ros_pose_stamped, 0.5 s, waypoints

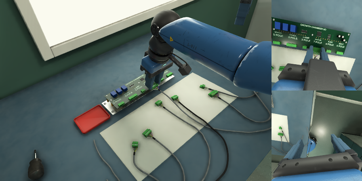R 642 -105 177, 1 0 -100, 52 -86 0, 94. L 634 282 48, 25 5 -97, 19 -98 0, 26. Camera 206 530 459, 69 -29 -67, -46 -88 -9
right_pose: {position: {x: 0.6417, y: -0.1047, z: 0.1771}, orientation: {x: 0.963, y: 0.269, z: 0.007, w: 0.000}}
right_gripper: {position: 0.0940}
left_pose: {position: {x: 0.6343, y: 0.2815, z: 0.0478}, orientation: {x: -0.987, y: -0.094, z: -0.130, w: 0.013}}
left_gripper: {position: 0.0260}

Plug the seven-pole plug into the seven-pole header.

right_pose: {position: {x: 0.6451, y: -0.1040, z: 0.1748}, orientation: {x: 0.963, y: 0.269, z: 0.005, w: 0.000}}
left_pose: {position: {x: 0.6324, y: 0.2809, z: 0.0479}, orientation: {x: -0.987, y: -0.094, z: -0.130, w: 0.013}}
left_gripper: {position: 0.0410}
